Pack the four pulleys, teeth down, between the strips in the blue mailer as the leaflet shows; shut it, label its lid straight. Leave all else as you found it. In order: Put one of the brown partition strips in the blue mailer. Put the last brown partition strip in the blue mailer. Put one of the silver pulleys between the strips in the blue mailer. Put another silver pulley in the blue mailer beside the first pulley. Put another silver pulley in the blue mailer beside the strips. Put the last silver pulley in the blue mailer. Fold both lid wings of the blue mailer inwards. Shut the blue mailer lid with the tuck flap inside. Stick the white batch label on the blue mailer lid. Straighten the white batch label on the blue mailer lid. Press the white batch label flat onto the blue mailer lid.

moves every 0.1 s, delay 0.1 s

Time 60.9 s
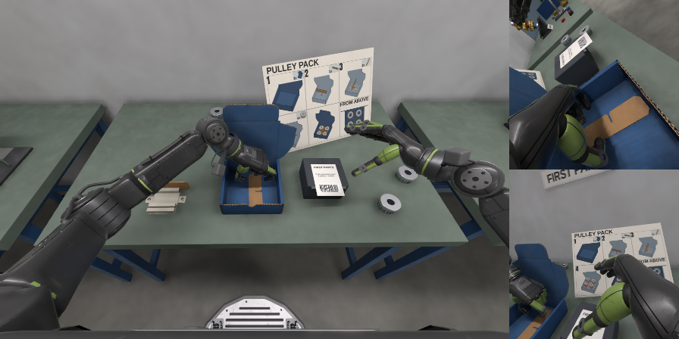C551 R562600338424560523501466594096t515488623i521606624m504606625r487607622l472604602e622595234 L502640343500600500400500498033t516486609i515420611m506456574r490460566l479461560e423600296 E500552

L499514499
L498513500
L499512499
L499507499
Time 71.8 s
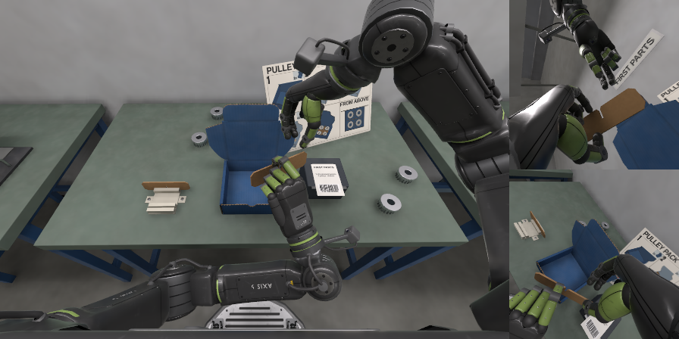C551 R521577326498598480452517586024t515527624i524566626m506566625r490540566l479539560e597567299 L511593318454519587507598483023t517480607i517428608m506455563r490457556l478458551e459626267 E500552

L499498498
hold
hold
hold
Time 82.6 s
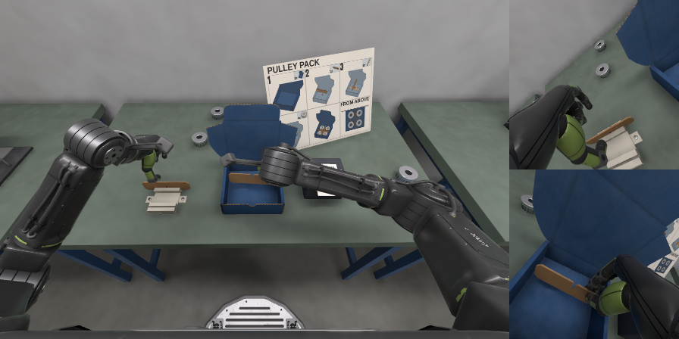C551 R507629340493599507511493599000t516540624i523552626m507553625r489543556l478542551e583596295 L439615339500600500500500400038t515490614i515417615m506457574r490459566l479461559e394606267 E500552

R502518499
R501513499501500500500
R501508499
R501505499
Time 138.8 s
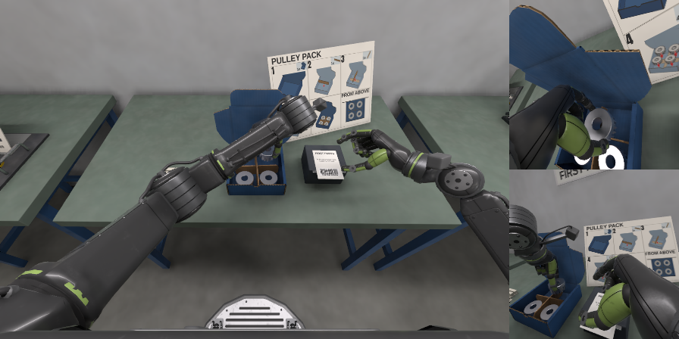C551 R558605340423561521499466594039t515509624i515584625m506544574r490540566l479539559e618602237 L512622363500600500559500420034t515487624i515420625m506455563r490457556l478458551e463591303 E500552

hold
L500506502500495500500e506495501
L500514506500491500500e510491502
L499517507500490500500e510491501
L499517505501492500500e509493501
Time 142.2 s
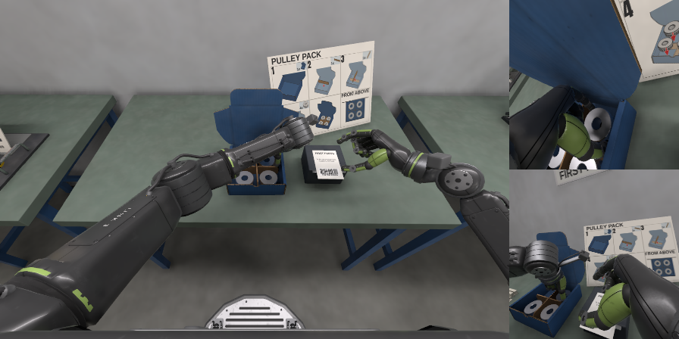C551 R558605340423561521499466594039t515509624i515584625m506544574r490540566l479539559e618602237 L512640367500600500570500428041t515491624i515416625m506455563r490457556l478458551e466587304 E500552

hold
hold
L498498499
hold
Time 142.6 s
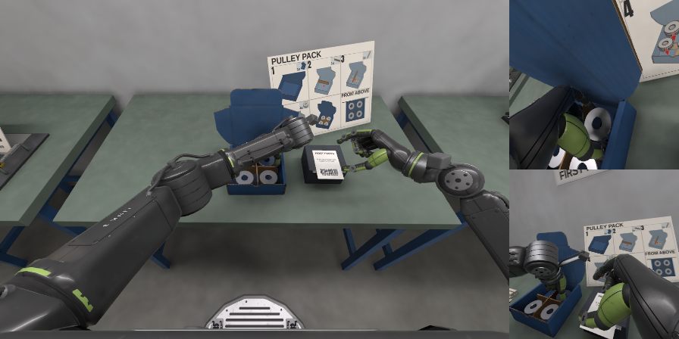C551 R558605340423560521499466594039t515509624i515584625m506544574r490540566l479539559e618602237 L512640367500600500570500429041t515491624i516415626m506455563r490457556l478458551e466587304 E500552

hold
R500499499t500499500i500501500 L499497499
R506500501499501497500t500494500i500506500 L499487498e497491505
R514501504497503495500 L499476497501501499500i499500500e490482510
R522502508496504492500 L498467494503504497500m500501504r500500503l500501501e480485511
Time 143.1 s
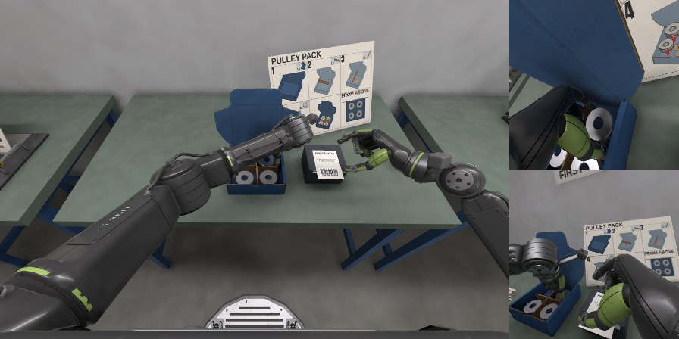C551 R559606340424562521499467594042t515508624i515586625m506544574r490540566l479539559e618601237 L512638366500600500570500428041t515491624i516415625m506455563r490457556l478458551e465585305 E500552

R528503510495505490500 L497463492505507494500m500502507r500501504l501502505
R531505510495506489500 L490463490507510492500i500501500m500501509r500502507l500501504
R532504511495506488500 L481464489508512490500l500501503
R532505511494506488500 L469470490508513490500m500499504r500499503l500500502
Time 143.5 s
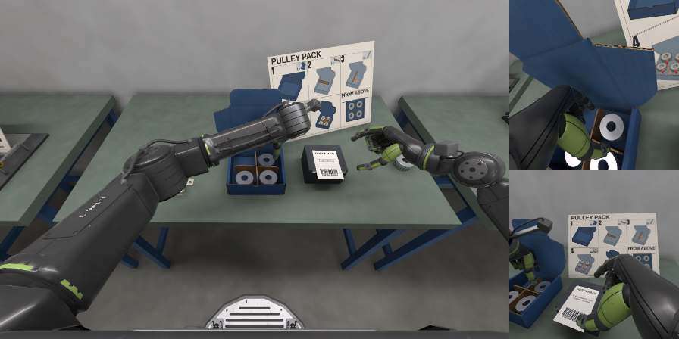C551 R571608344435573521501473596048t515504624i515590625m506544574r490540566l479539559e622594239 L510623364508599507563501422040t515491624i515415625m506457569r490459560l478460555e452582309 E500552

R531505511494506488500 L460476493507513490500r500500502e435501493
R532505511494506488500 L455479496507513490500t500499500m500500502r500500502l501500502e432500486
R532505511494506489500 L454481497508513490500r500501502e433502478
R532505511495506489500 L455483498508513489500l500500502e436501472
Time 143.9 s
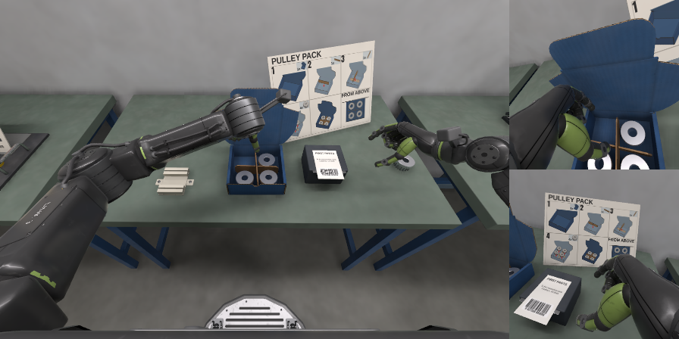C551 R587612349450585518506482598048t515504624i515590625m506544574r490540566l479539559e626587243 L496612361525596515547502412040t515491624i515416625m506456573r490459564l478460557e424582306 E500552

R532506511495506488500 L456485501508513489500r500501501e441498468
R533505511494506488500 L456486504508513490500
R532505511494506488500 L457488507508513490500
R532506511494506488500 L458490510509512489500l501501501
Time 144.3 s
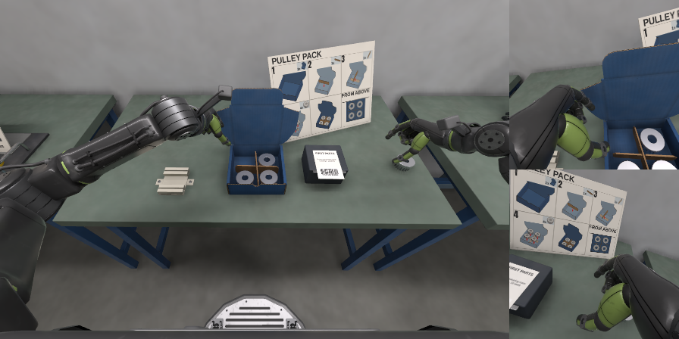C551 R602615354467593514512489599048t515504624i515590625m506544574r490540566l479539559e626585249 L478605363543588520529507405039t515491624i515416625m506457574r490460566l478460559e398582293 E500552

R532506511495506489500 L458492512510512489500
R532506512495506489500 L459494515510512490500
R531506511494506488500 L460495517510511490500e480487478
R525505509495505490500 L465496517510509490500e487489486
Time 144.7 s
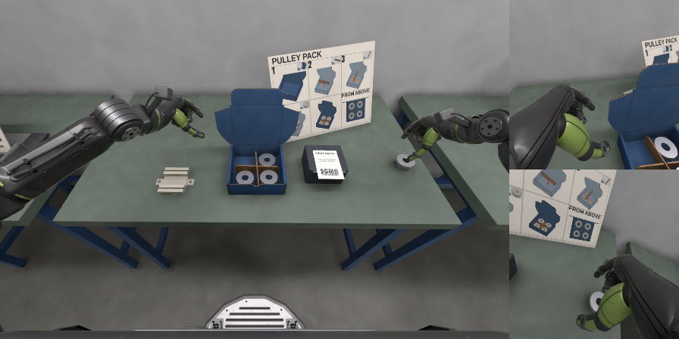C551 R617618359483598508519496598048t515504624i515590625m506544574r490540566l479539559e624584257 L461602368559578521513517402039t515491624i515416625m506457574r490460566l479461560e383579278 E500552

R520504507497504492500 L469497515509507492500e495499492
R517504506497503493500 L473498514507507493500e502512496
R514502504498503495500 L473497513507507493500e506518499
R510501503499502496500 L475498511507507494500
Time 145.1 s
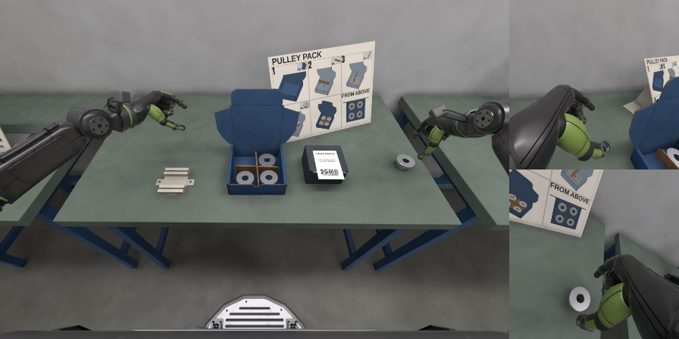C551 R627621363496600501524500597048t515504624i515590625m506544574r490540566l479539559e622584263 L448601376571567522504527404039t515491624i515416625m506457574r490460566l479461560e380578274 E500552

R506499501 L484497506506504496500
R502498500500501499500 L494498501503502498500
hold
R500499499500500500500
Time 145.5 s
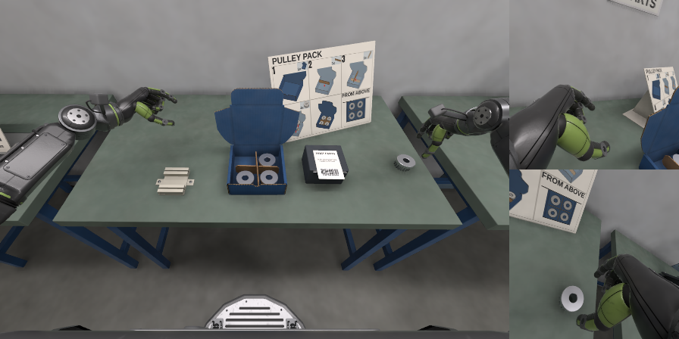C551 R631621364500600500526500596048t515504624i515590625m506544574r490540566l479539559e621584264 L441600379577560522500534406039t515491624i515416625m506457574r490460566l479461560e383584274 E500552

hold
R499499499
hold
hold
hold
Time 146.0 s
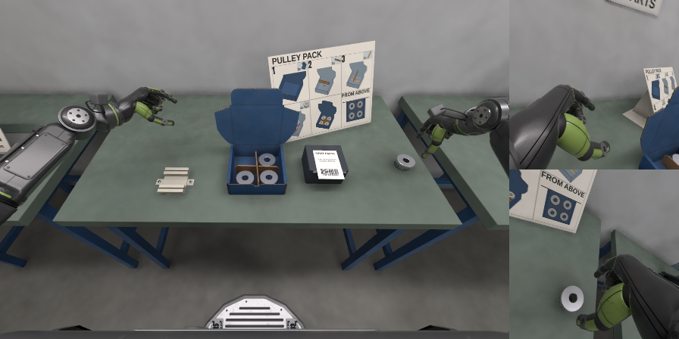C551 R631622364500600500526500596048t515504624i515590625m506544574r490540566l479539559e621584265 L441600379577560522499534406039t515491624i515416625m506457574r490460566l479461560e383585274 E500552

R501499499 L501499498
hold
hold
hold
R499511500
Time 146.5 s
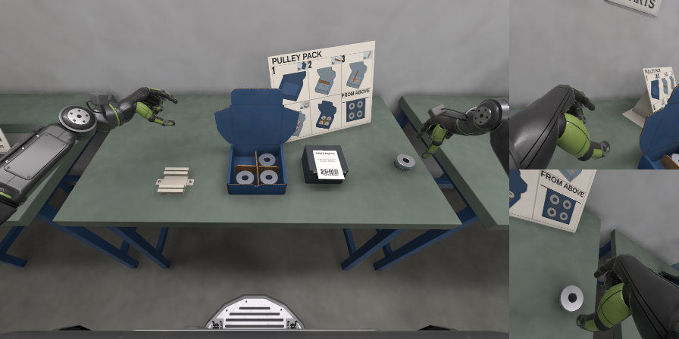C551 R631622364500600500526500596048t515504624i515590625m506544574r490540566l479539559e621584265 L441600379577560521499534406039t515491624i515416625m506457574r490460566l479461560e383584274 E500552

R498523502
R498528502
R499525502
R499523500
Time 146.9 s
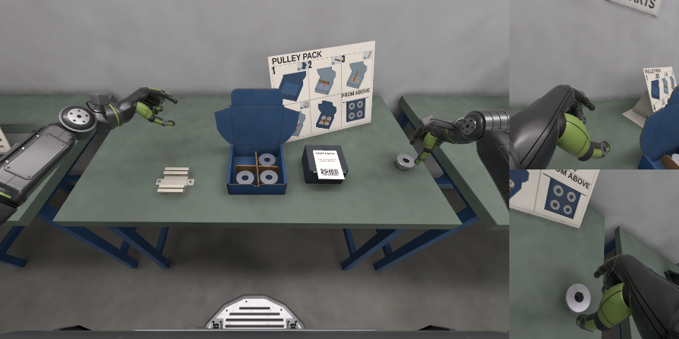C551 R630631365500600500526500596048t515504624i515590625m506544574r490540566l479539559e620587265 L441600379577560521499534406039t515491624i515416625m506457574r490460566l479461560e383584274 E500552

R499519499
R500517499
R500516499
R499509499
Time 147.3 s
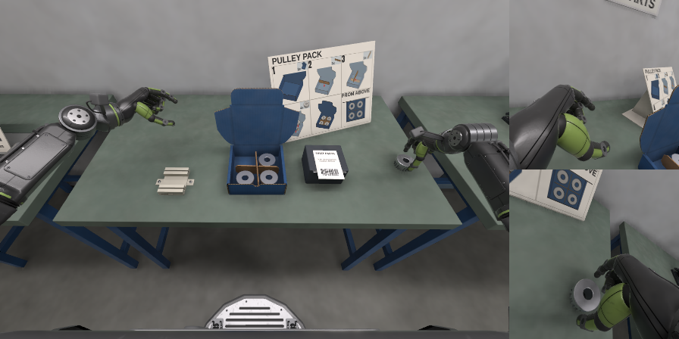C551 R630640365500600500526500596048t515504624i515590625m506544574r490540566l479539559e618590265 L441600379577560522499534406039t515491624i515416625m506457574r490460566l479461560e383584274 E500552

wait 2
R500498499
hold
Rt500513500i500487500
hold
Rt500512500i500488500
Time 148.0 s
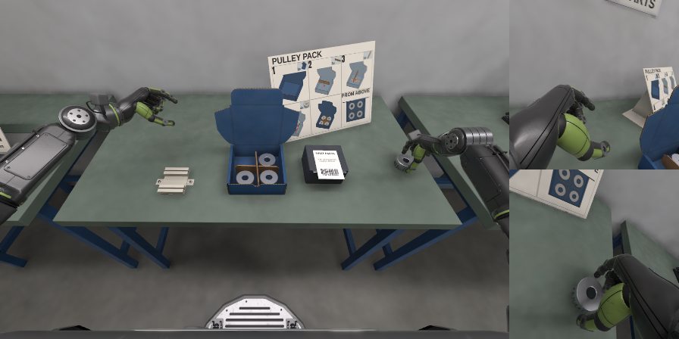C551 R630642365500600500526500596045t515506624i515587625m506544574r490540566l479539559e617591266 L441600379577560522499534406039t515491624i515416625m506457574r490460566l479461560e383584274 E500552

Rt500499500i500499500
Rt500506500i501493500m500500498r500500498l500500499
Rt501513499i502486499m500500497r500500497l500500497
Rt501516498i502484498m500500497
Rt501519497i501482497m500500497r500500497
Ri501482497m500500497r500500497l501501498
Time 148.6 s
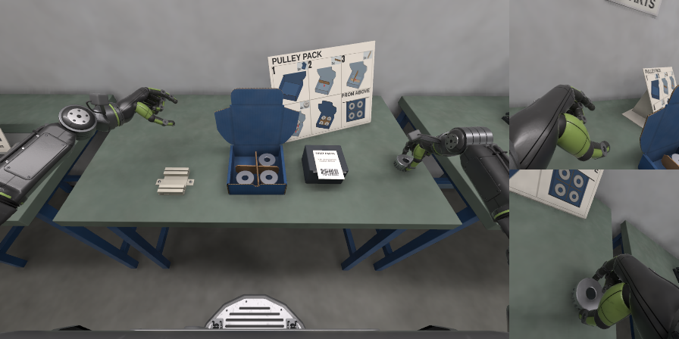C551 R630642365500600500526500596034t515512625i516580626m506544571r490540563l479539557e617591266 L441600379577560521499534406039t515491624i515416625m506457574r490460566l479461560e383584274 E500552

Rm500500497l501501498
Rm500500497r500500497l501501498
R500490499500501500500m500500497l500500498
R499476499500502500500m500500497r500501497l500500498
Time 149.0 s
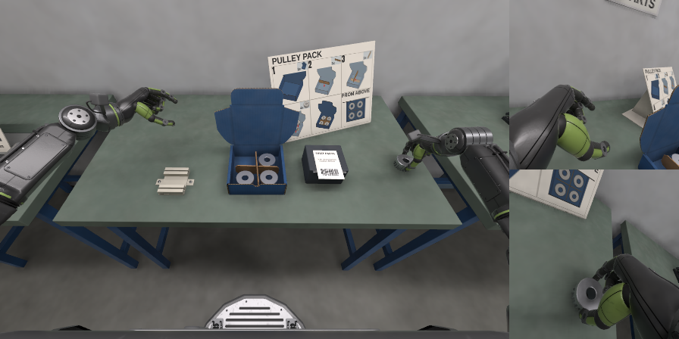C551 R630642365500600500526500596034t515513624i515580626m506544568r490540560l479540555e617591265 L441600379577560521499534406039t515491624i515416625m506457574r490460566l479461560e383584274 E500552

R497461499500503500500
R491454498500503500500m500501497r500501498l500501498
R479459497500503500500
R463472497500504500500
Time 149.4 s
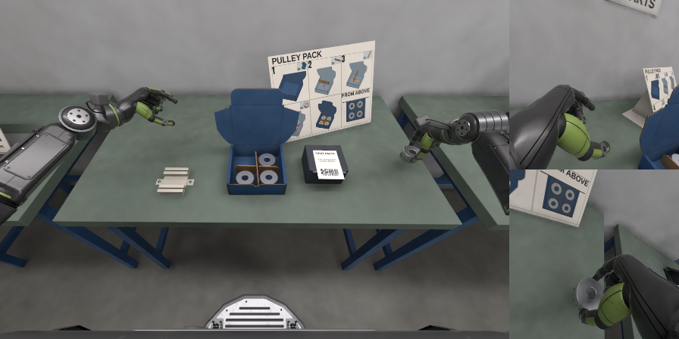C551 R629628365500600500530500595034t515513624i515580626m506544564r490541558l479540552e619587265 L441600379577560521499534406039t515491624i515416625m506457574r490460566l479461560e382584274 E500552

R451485497500504500500r500501499l500501499
R446492497500503500500
R445495496500503501500
R445494496501503501500r499502499e487508513
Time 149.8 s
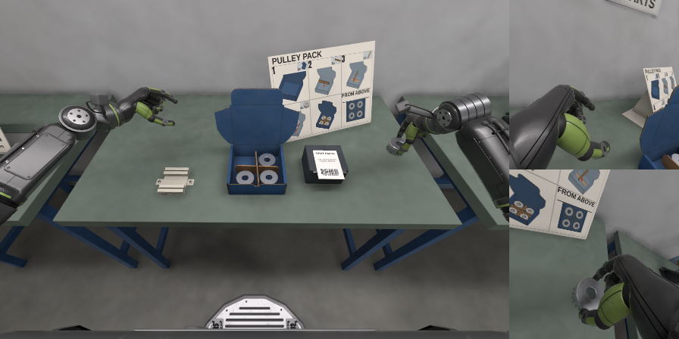C551 R610620364500600501535499593034t515513624i515580626m506545563r490542556l478542551e618589267 L441600379577560521499534406039t515491624i515416625m506457574r490460566l479461560e383585274 E500552

R446494495501503501500
R447494495501503501500
R445495496500503501500
R446495496500503500500
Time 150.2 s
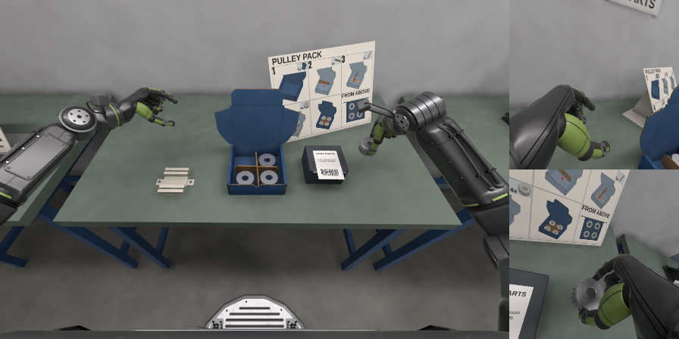C551 R587618363499600503540498592034t515513624i515580626m506545563r490543556l478542551e611593273 L441600379577560522499534406039t515491624i515416625m506457574r490460566l479461560e383585274 E500552

R447496496501504500500
R447498496500504500500
R446498497500503501500
R446500497500503501500e464505523
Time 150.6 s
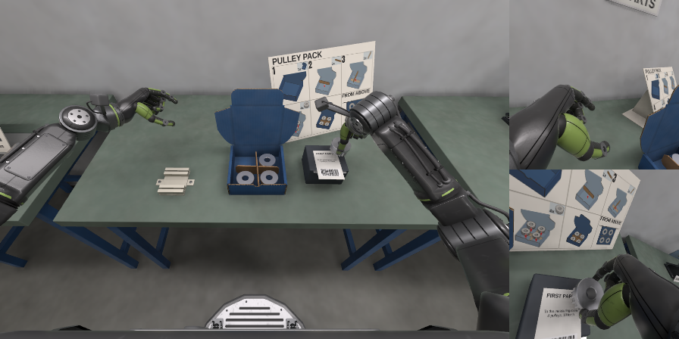C551 R563617362499600504545497589034t515513624i515580626m506545563r490543556l478542551e599598283 L441600379577560521499534406039t515491624i515416625m506457574r490460566l479461560e383585273 E500552

R446501497500504500500e462503522
R447503498499504500500e458502521
R446503499499504500500
R447504500499504500500
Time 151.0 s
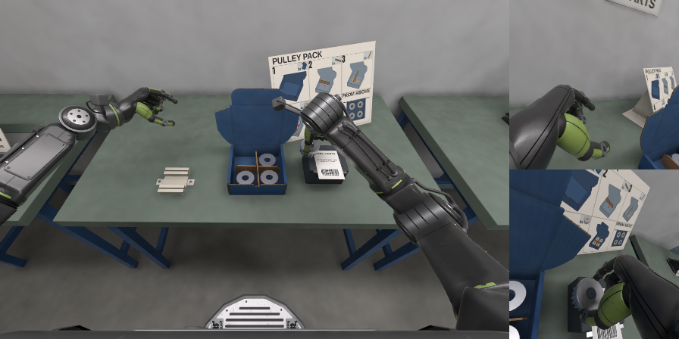C551 R540618361499600504550498586034t515513624i515580626m506545563r490543556l478542551e583600292 L441600379577560521499534406039t515491624i515416625m506457574r490460566l479461560e383584273 E500552

R447504500499504500500e458490518
R448504501499504500500e459486517
R448504501499504500500e453488512
R447505501498504500500e448488508
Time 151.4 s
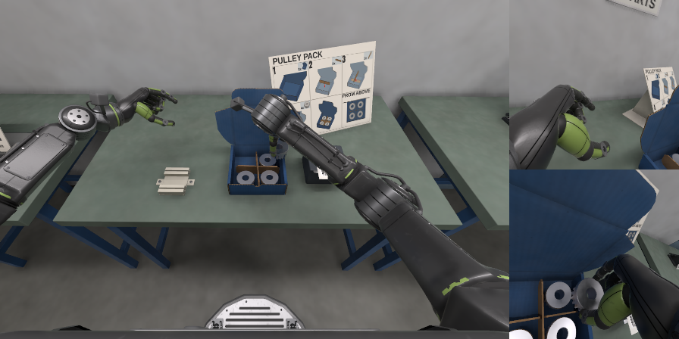C551 R516620362500600502556498583034t515513624i515580626m506545563r490543556l478542551e564597300 L441600379577560521499534406039t515491624i515416625m506457574r490460566l479461560e383584273 E500552

R452503501499504500500e456482508
R462501501500503500500e468478509
R477499500e481482507
R491499499
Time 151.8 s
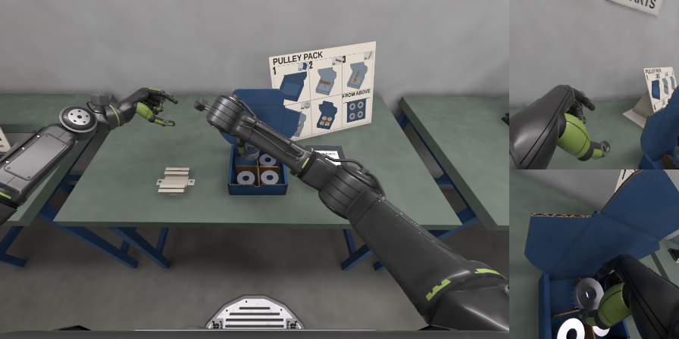C551 R496622363501600500560499580034t515513624i515580626m506545563r490543556l478542551e546590303 L442600379577560521499534406039t515491624i515416625m506457574r490460566l479461560e384585273 E500552

R500499499500500501500 L502498499
hold
R501498499t502518498
R501502500500503500500
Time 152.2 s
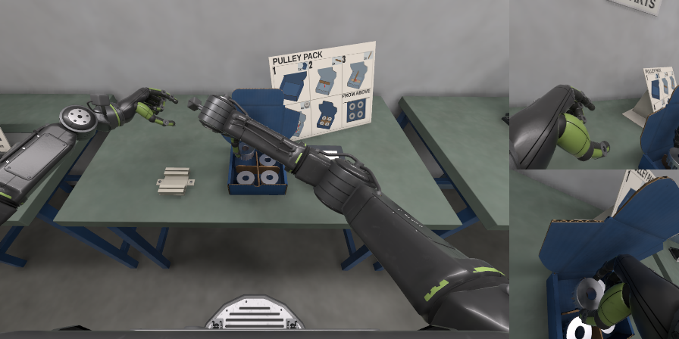C551 R493622363500600500561500580034t515513624i515580626m506545563r490543556l478542551e544588304 L442600379577560521499534406039t515491624i515416625m506457574r490460566l479461560e383584273 E500552

R502510503500507500500e494495501
R503516504500509500500e493493502
R503517505500509500500e492492502
R502517504500506501500e492494502
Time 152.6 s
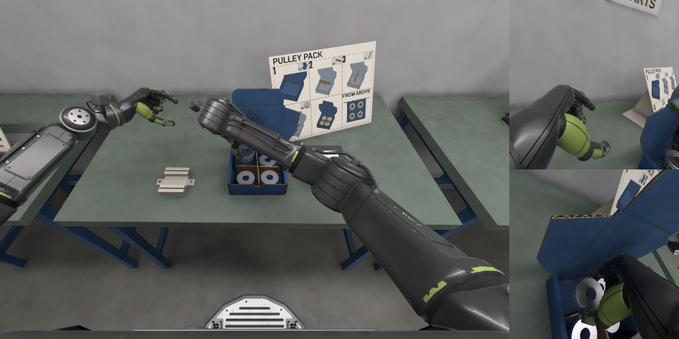C551 R494627364501600500567500574034t516513625i515579626m506545563r490543556l478542551e543587304 L442600379577560521499534406039t515491624i515416625m506457574r490460566l479461560e384584273 E500552

R501518502e495496501
R501517501e497497501
R501515500e497496502
R501511500500501500500e497496500
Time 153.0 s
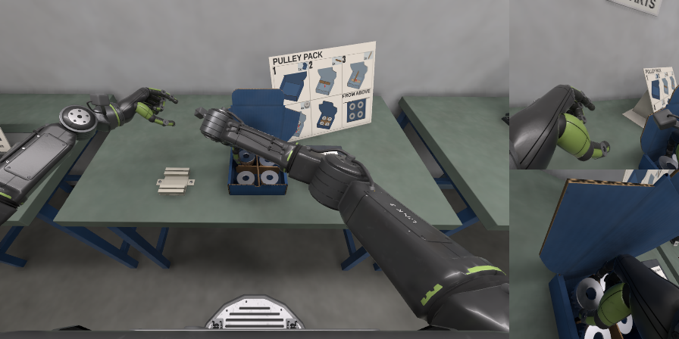C551 R494635366500600500571500571034t516513625i515579626m506545563r490543556l478542551e541585305 L442600379577560522499534406039t515491624i515416625m506457574r490460566l479461560e384584273 E500552

R501509500e496498499
R501507499e497499499
Re498498500
hold
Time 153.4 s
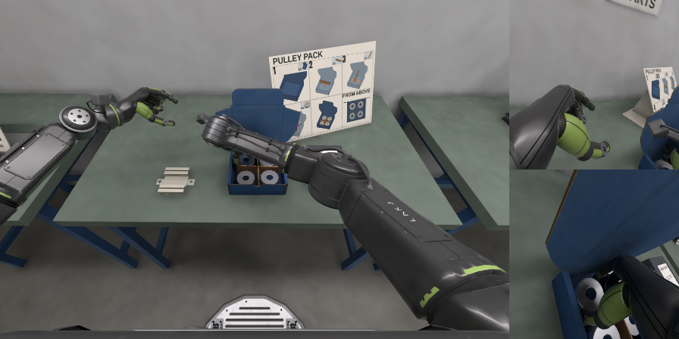C551 R494640366500600500571500570034t516513625i515579625m506545563r490543556l478542551e540584305 L442600379577560521499534406039t515491624i515416625m506457574r490460566l479461560e384584273 E500552

hold
Rt500514498i501487498
Rt500505500i500496500
Rt500499500i500501500
Rt500497500i500503500
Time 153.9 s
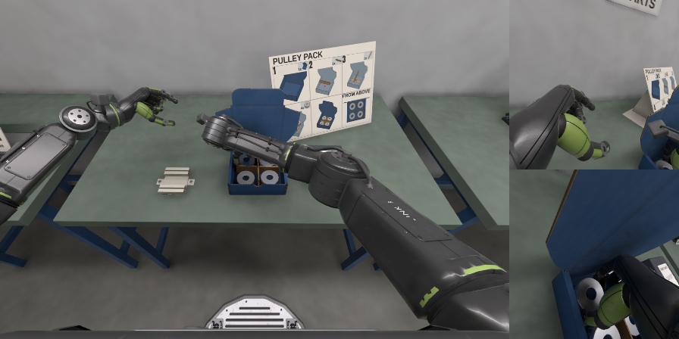C551 R494640366500600500571500570036t516512625i515580625m506545563r490543556l478542551e540584305 L442600379577560521499534406039t515491624i515416625m506457574r490460566l479461560e384584274 E500552

Rt500497500i500504500
hold
R502499499
hold
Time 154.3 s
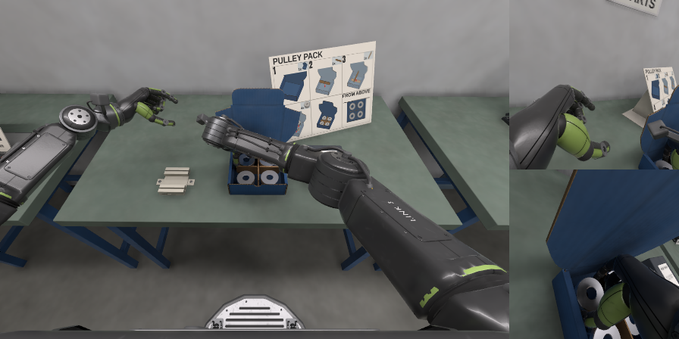C551 R494640366500600500571500570040t516509625i515583625m506545563r490543556l478542551e540584305 L442600379577560521499534406039t515491624i515416625m506457574r490460566l479461560e384584274 E500552

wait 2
Ri501502500
hold
R502499499
hold
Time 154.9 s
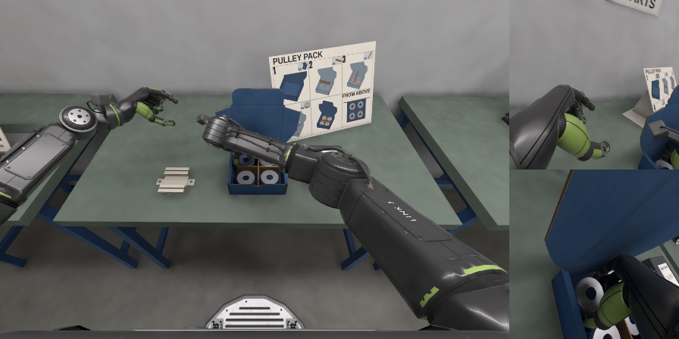C551 R494640366500600500571500570041t516508625i515584626m506545563r490543556l478542551e541584305 L442600379577560521499534406039t515491624i515416625m506457574r490460566l479461560e384584274 E500552

hold
hold
R501486499501500501500t499511500i500489500m500499512r501497510l501497509e503490505 L507497499498497500500t500488500i500512500
R501473497501499502500e511480509 L512496499497495499500
R502465494503498505500t499511500i499489500r500498509e520474512 L516494498496494498500t500499500i500501500
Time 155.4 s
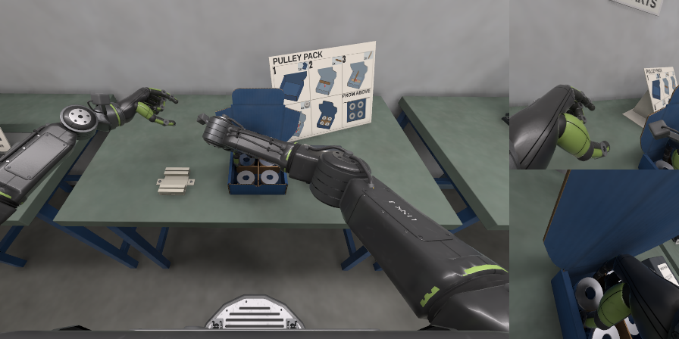C551 R494638366500600500571500570039t516510625i516583626m506544565r490542557l478541552e542582306 L443600379577560522501533406036t515489624i515418626m506457574r490460566l479461560e383583274 E500552

R504463492506497508500t500502500e530475511 L519493498495493497500t501495499i501505499m500500499r500500499l500500499
R511462490508496511500t500502500e541482508 L519493498495492497500t500498500i500503500m500499500r500499500l500499500
R519461489509496512500t500500499i500497499e548489503 L519493498495493497500t500497500m500499500
R529462492510496513500t500507499i501492499m500500498r500500499l500500499e557492497 L520493498495493497500t500499500i500502500m500500501
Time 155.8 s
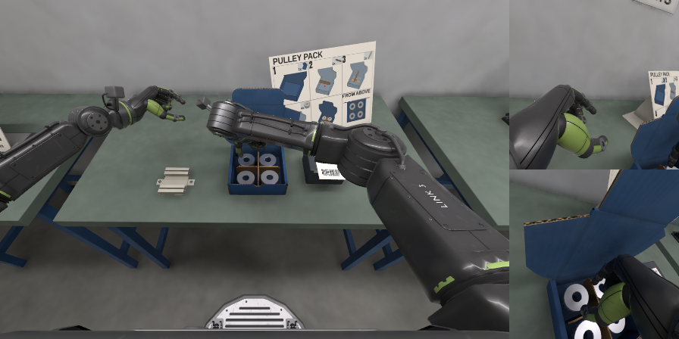C551 R496623364489599509568501573024t515519625i515573626m506543574r490540566l479539560e556573310 L449598379576559526512526404024t515480624i516427625m506456574r490460566l479461559e382577275 E500552

R536463496510495513500t500502500i500501500m500500499r501500500l501500500 L520494498495492497500t501491499i501510498m500500498r500500498l500500498
R540465499510495514500i500502500m500500501r501500500l501500500 L519494498494492497500t500499500i499500500m500501500r500501500l500501500
R541466501510495513500m500500501r500500501 L519494498494492497500
R539468504510495513500 L518494499495492497500i499495501m500500501r500500501
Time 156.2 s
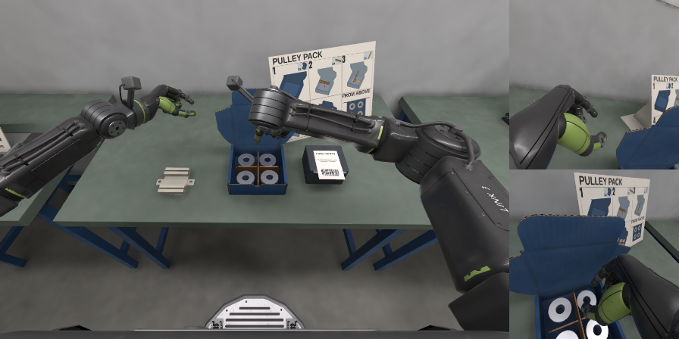C551 R509608363469593522563502578020t515522624i515571625m506543574r491540566l479539560e581570307 L457596379576558529523518404015t516475624i516433625m506456573r490460565l479461558e384580278 E500552

R535470506510495513500r499500500 L518495499495492497500
R531475509510495514500 L518494499495492497500
R527481513510495514500 L518494498495493497500e513505513
R523487517510495514500 L518494498495493497500e513503513
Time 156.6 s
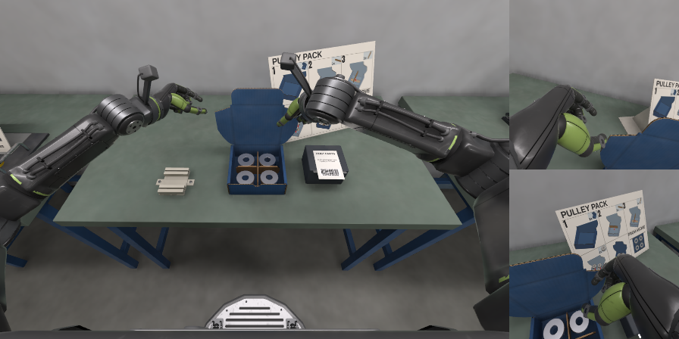C551 R523595366450581532556502583021t515522625i515572625m506543574r490540566l479539560e601570296 L464594379574557534535509407021t515479624i515428626m506456574r490460566l479461560e389584282 E500552

R520493520510495514500 L517494499495493498500
R518496520510495514500 L514494499496494498500
R516499518508496512500 L510496499497496499500
R510499510505498507500 L505498498499498499500
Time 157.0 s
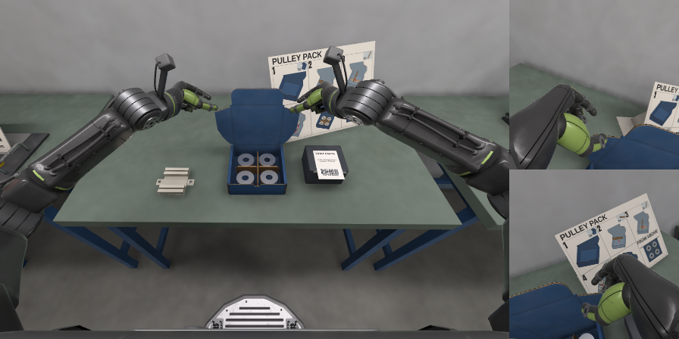C551 R531591375432563537549501587021t515522625i515572625m506543574r490540566l479539560e610574286 L471591379573557537545501411021t515479624i515428626m506456574r490460566l479461560e394586287 E500552

hold
hold
hold
hold
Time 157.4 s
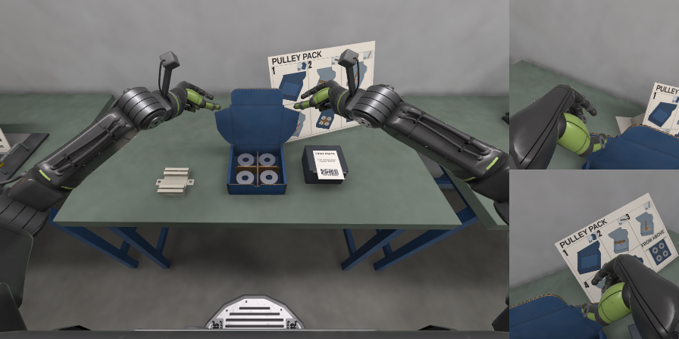C551 R533591377428557539547500588021t515522625i515572625m506543574r490540566l479539560e612575284 L472591378573557538546500411021t515479624i515428626m506456574r490460566l479461560e395586288 E500552

hold
hold
R499499499
hold
R499499499
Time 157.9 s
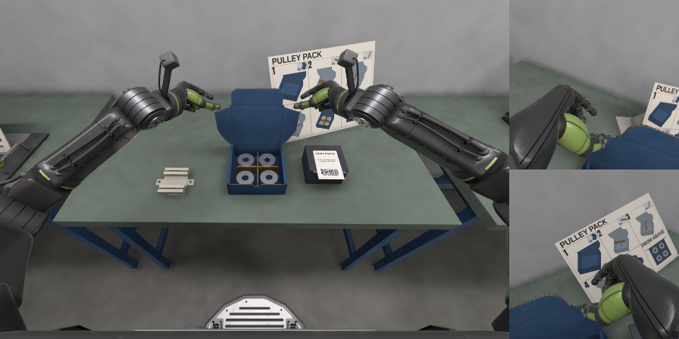C551 R533591378428557539547500588021t515522625i515572625m506543574r490540566l479539560e612575284 L472591378573557538546500411021t515479624i515428626m506456574r490460566l479461560e395586287 E500552

hold
hold
R499510500500499500500t500506500i500496500 L501510499t500495500i500506500
R498521500 L502520498500501500500
R497526500500499500500 L503525498i500506500
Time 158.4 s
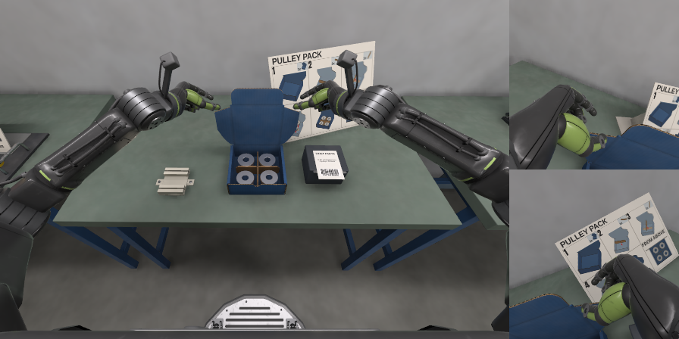C551 R533593378428557538547500588020t515522625i515571625m506543574r490540566l479539560e611576284 L472593378573557538546500411020t515478624i515429626m506456574r490460566l479461560e395587287 E500552

R497525499t500505500i500496500 L503524498t500496500i500506500
R498525498t500505500 L503524498t500497500i501506500
R498522498i500496500 L502521498t500496500i501506500
R499512498t500504500i500496500 L501512499t500496500i501506500
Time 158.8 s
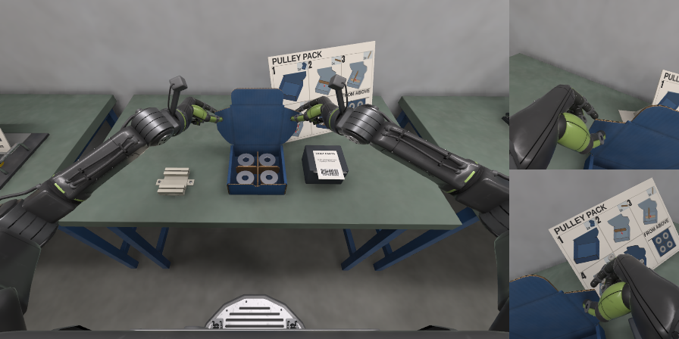C551 R532604378427557538546500589010t515530625i515567625m506543574r490540566l479539560e610582283 L474604378573557537545500411011t515472624i515437626m506456574r490460566l479461560e397592285 E500552

Rt500505500i500496500 Lt500496500i500506500
R500499499i500496500 Lt500496500i500506500
Rt500505500i500496500 Lt500496500i501506499
Rt500505500i500496500 Lt500496500i501506499
